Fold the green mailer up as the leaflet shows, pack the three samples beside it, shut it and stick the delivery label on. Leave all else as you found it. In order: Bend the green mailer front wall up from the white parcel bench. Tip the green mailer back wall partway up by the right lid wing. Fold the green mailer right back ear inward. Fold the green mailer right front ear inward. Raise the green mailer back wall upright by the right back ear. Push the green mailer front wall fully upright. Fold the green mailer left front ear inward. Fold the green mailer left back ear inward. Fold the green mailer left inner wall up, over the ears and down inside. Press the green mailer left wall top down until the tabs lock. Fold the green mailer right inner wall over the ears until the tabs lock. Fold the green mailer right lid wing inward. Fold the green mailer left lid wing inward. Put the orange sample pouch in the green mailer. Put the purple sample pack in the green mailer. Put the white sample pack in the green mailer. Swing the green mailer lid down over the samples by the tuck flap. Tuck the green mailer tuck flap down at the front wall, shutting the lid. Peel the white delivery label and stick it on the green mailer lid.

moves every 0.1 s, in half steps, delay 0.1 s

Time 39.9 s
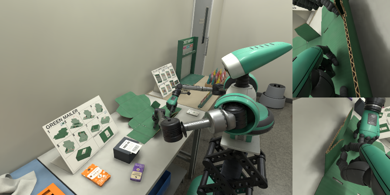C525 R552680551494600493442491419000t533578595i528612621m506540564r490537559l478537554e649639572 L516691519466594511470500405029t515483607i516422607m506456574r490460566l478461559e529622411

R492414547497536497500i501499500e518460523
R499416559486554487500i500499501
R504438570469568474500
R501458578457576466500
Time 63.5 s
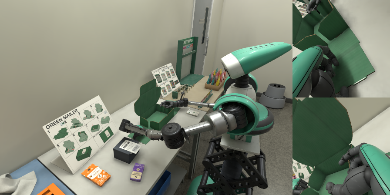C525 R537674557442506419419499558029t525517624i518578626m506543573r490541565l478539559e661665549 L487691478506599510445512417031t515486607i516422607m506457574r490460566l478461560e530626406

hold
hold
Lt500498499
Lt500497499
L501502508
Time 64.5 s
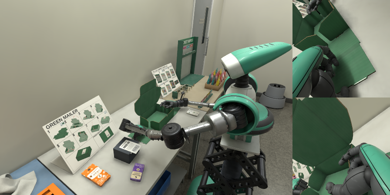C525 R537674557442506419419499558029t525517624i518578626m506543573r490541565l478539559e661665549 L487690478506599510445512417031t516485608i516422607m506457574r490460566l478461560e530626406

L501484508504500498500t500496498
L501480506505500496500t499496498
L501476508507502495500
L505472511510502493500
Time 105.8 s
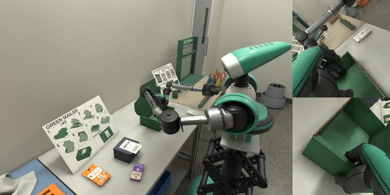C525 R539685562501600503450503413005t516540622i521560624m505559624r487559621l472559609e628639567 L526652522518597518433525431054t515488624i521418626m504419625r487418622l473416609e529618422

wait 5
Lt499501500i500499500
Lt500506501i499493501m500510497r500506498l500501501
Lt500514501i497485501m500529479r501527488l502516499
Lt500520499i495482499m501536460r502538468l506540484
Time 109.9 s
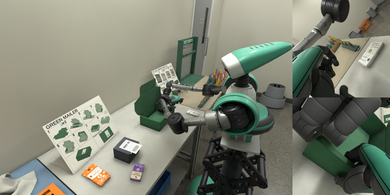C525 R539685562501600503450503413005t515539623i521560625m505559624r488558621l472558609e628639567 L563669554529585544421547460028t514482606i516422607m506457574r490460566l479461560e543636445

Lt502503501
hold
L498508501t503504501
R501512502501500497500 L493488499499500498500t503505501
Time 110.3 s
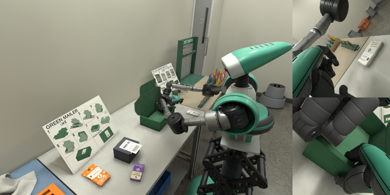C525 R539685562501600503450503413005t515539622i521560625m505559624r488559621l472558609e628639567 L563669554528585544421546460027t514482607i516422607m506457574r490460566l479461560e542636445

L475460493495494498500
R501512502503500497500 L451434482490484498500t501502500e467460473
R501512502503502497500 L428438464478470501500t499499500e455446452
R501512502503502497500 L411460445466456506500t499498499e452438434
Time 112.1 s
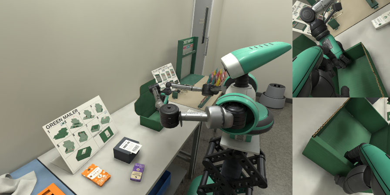C525 R539685562504600507450508414005t516539622i521560625m505559624r488558621l472558609e627638567 L527653531503600508461509408034t517486612i516417615m506457581r490461569l479461561e528610424

Lt498522508m499443537r496447550l494459546
Lt499514502i504494501m500457517r498437528l490436530
Lt500506500i502496499m500475502l493448507
Lt500503499m500488499l499475496
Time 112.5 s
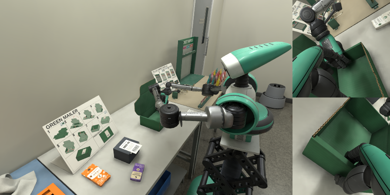C525 R539685562504600507450508414005t516540622i520560625m505560624r488558621l472558609e627638567 L527653531503600508461509408096t516511624i521397625m504402626r487400623l471406607e528610424

Lr501493498l501490495
R501510502 Ll501494497
Lr500498500
hold
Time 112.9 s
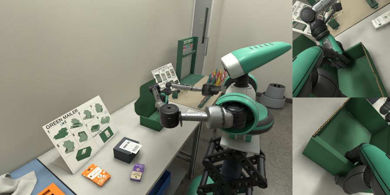C525 R539685562504600507450508414005t516540622i520560625m505560624r488558621l472558609e627638567 L527653531504600508461509408096t516512623i521394624m504394625r487393622l472396602e528610424

hold
R501504502t500508497r500499499 L498502501498498501500t499496501i500503501m500502500r500501500
R501498502500500500500t500504499i500499500m500499500r500499500 L496502500t499487502i500511501m500507500r500507500l500504503
R501490502t500499500i500501500m500500499r501500500 L496500500498498501500t500482501i500516501m500512500r500512500l500508504
R500478500m500501500r500501500l500501500 L496500500498498501500t500485501m500512500r500511500l500508504
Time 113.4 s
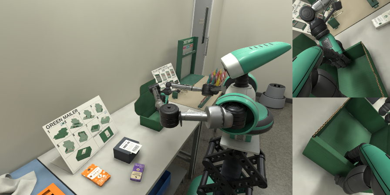C525 R539684562504600507450508414007t516539623i520561625m504560624r488559621l472558609e627638567 L526653531503600507462508408083t515501624i521405626m504401625r487400622l472401605e528610424

R498458496t500498500i500501500m500502500r500502500l500502500 L497500499498496501500t500488500i500511500m500512500r500511500l500509504
R498440494t500498500i500502500m500503500r500503500l500503500 L497500499498496501500t500488500i500512500m500512500r500511500l500510502
R498424496495502504500t500496500i500504500m500504500r500504500l500505500 L497500497498496501500t500487500i500512500m500512500r500511500l500512501
R502418499487508506500t500488501i500510500m500510500r500511500l499513500 L495502498498496501500t500489500i500512500m500512500r500511500l500512500
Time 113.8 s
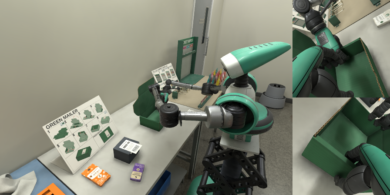C525 R538673561503600506449506414013t515536623i520563625m504563624r488562621l472561609e627635568 L525653530502600506464506407052t515485624i521420625m504416625r488414622l473415609e528609424

R515422515476530504500t500481502i500515501m500515501r500515501l500518500 L495502498496494502500t500498500i500505500m500512500r500512500l500510500
R528426536465552500500t500478502i500519501m500518501r500513501l499519500 L494500501496494502500t500499500i500505500m500505500r500507500l500505500
R544446557465572489500t500483501i500513501r500514500l501512500 L496500500496496502500t500498500m500504500r500505500l500503500
R550466572468582477500i501506500l501506500e575486529 L496500500496496502500t500491498i500506499r500503500
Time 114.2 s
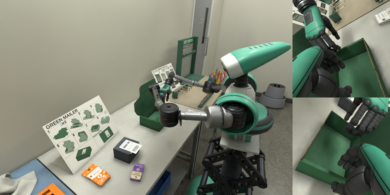C525 R543658567502599484424491436054t515514625i520583626m504582625r488578622l472582610e636634572 L524654530501600503468504405039t515481624i521428625m504426625r488425622l472425609e528609424

R546478576469586474500l501504499 L495500498496494502500t500499500i500501500l500501500
R532480574466586477500 L493500499t500494499i500503500m500502500
R503488568460584489500 L493502499498496501500t500502501i500498500m500501500
R478494566457584501500l500501500 L495502498498496501500
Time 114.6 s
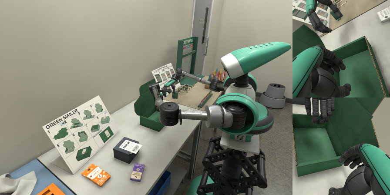C525 R550654580502593462401496486059t515510625i521584626m504584625r488585621l472586609e649632576 L523654530501600502470502404031t515476624i521430625m504428625r488427622l472425609e528608424

R464500563457584507500 L496502500498496501500i500498500
R463500560458582509500 L496500500
R466500547465570509500 L497500499498498501500t500501500
R472500536473554507500 L499500503498496501500
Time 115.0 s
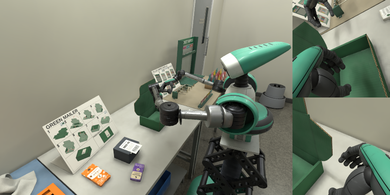C525 R542653593469577444411497545059t515510625i521584626m504584625r488585621l472587609e654634575 L522654530500600501473501404034t515477624i521428625m504429625r488427622l472425609e528608425

R476500521483532507500 L510504528498490501500e505490522
R478502509490512507500 L519514555500484500500e510492548
R475504507492502506500 L517550565500488500500e515512559
R469506509492500508500 L509588557
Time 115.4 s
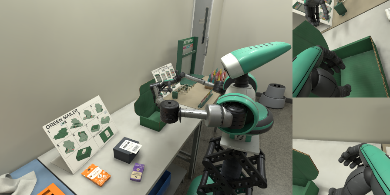C525 R536653597455568442421500562059t515509625i521584626m504584625r488585621l472587609e652636574 L525658539500600500481500402035t515478624i521428625m504429625r488427622l472425609e530607433

R461508510491500508500 L500612541500502500500
R455504511489500509500 L495610528502506499500
R455504511487500510500 L496586515503506501500
R455504511488502512500 L499558507503504501500
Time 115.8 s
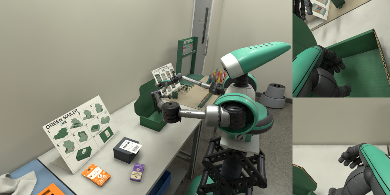C525 R527654599451560436421501561059t515509625i521584626m504584625r488585621l472587609e641638572 L524680545501600499478500402035t515478624i521428625m504429625r488427622l472425609e534619442

R461506510490502511500 L501540502
R466506508491502508500 L500534500e507512506
R473504507492500506500 L500532500e505508507
R479500507493500505500 L499528498
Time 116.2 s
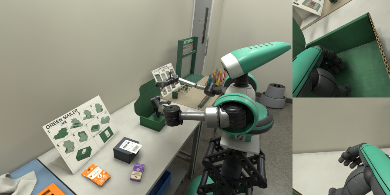C525 R519655600447551432421500561059t515509625i521584626m504584625r488585621l472587609e632637569 L524687546500600500477500403035t515479624i521428625m504429625r488427622l472425609e536622443

L501524497
R494502502
Lt500499500
Lm500499500
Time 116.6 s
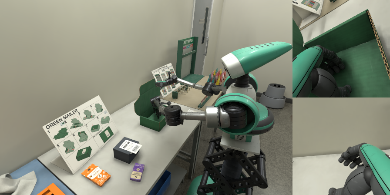C525 R518655600447550432421500561059t515509625i521584626m504584625r488585621l472587609e630637568 L524687546500600500478500403036t515479624i521429625m504429625r488427622l472425609e536622444

L498524496t500498500
hold
R490502487 L498526496t500494499i500502500m500501500
R476504460 L498528496t501488498i500505499m500503499
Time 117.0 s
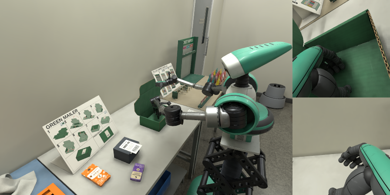C525 R517655599447550432421500562059t515509625i521584626m504584625r488585621l472587609e630637568 L524687546500600500477500403036t515480624i521429625m504429625r488427622l472425609e536622444

R479504441 L498530496t501484497i500507499m500504499
R498504435e540524502
R527508441e567524508
R553512447500498500500e587524510 Lt500488498i500503499m500500501
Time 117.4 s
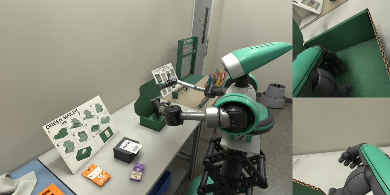C525 R519655585446550432422500562059t515510625i521584626m504584625r488585621l472587609e638642568 L524687546500600500477500403022t516470622i521434624m504432624r488427622l472425609e536622444

R551514441 Lt500496500i500500501m500498501
R523510427 Lt500501501i500497501
R480502424t500495500 Lt500503501m500496501
R443496433497498499500t502493500 Lt500504501i500495501
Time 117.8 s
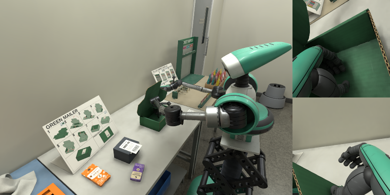C525 R524656574447550432421499562054t513515624i521584626m504584625r488585621l472587609e649645569 L524687546500600501477501403021t516470622i521435624m504432624r488427622l472425609e536622444

R420492456t502492500 L500528496t500505501
R416494482t503495500 Lt500506502
R428496500t504498500 Li500495501
R447500510t504500500
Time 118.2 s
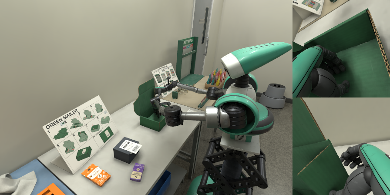C525 R509655568448550431420500561064t513504624i521584626m504584625r488585621l472587609e635645565 L524687546500600501477501403022t516470622i521434624m504432624r488427622l472425609e536623444

Rt504503500 Lt500507502m500497501
R496502502t504505501
R532502499t503506501
R572502500t502506501
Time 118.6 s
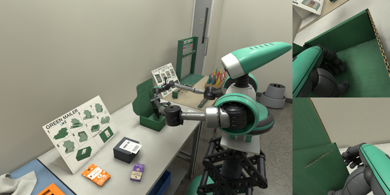C525 R511655568447550431421500561062t517507625i521584626m504584625r488585621l472587609e635645565 L524687546500600501477501403022t516470622i521434624m504431624r488427622l472425609e536622444

R591502524502500499500t501505500
R584498568505500496500t500504500e572480526
R565490590511500491500t498502500e545464529
R552484580521500482500t498499500
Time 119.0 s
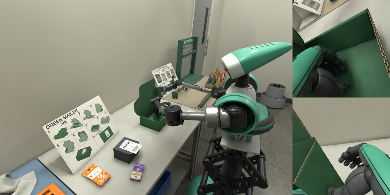C525 R527654580449557435421499562058t517511625i521584626m504584625r488585621l472587609e650642571 L524687546500600501478501403022t516470622i521434624m504431624r488427622l472425609e536622444

R536488552521498482500t498499500
R517492525 Li500495501
R501500508503500497500t499499500
R497502503
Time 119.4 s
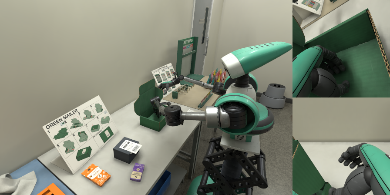C525 R531652585453564440421500561059t515510625i521584626m504584625r488585621l472587609e652638573 L524687546500600501477501403022t516470622i521434624m504431624r488427622l472425609e536622444

hold
Rt500501500i500499500m500498500r500498500l500497500 L500524496t500508502
R505504496501498497500t500507500i500493500m500492500r500492500l500491500 L503498492t499510503i500492502m500495502r500498500l500498500
R512504488507494495500t500511500i500489500m500488500r500488500l500488500 L508462488t499516503i500487502m500489502r500492500l500492500
